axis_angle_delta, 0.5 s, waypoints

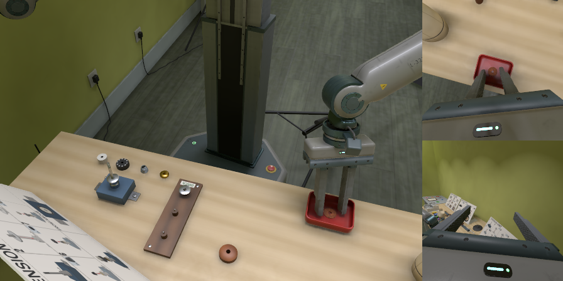R 520 -170 1389, 69 72 -7, 72 -69 0, 128. L 467 482 820, 25 15 -96, 52 -85 0, 40. Camera 989 467 1463, -64 -34 -69, -45 89 -2

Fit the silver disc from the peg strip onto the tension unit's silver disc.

right position: 0.0 0.0 0.0; rotation: 0.83 -0.55 0.10 0.1
left position: 0.9 -2.9 5.8; rotation: -0.03 -0.08 -1.00 6.4; gripper: 5.2
